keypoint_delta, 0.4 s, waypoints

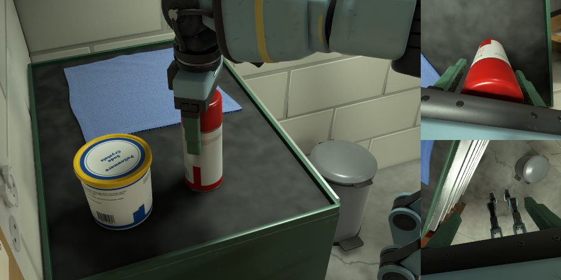R 197 330 985, 0 100 0, 43 0 90, 110. L -23 444 586, 0 100 0, -23 0 -97, 82. Camera 555, -1 62 78, 100 2 0

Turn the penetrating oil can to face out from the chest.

L500498500507499528493499471
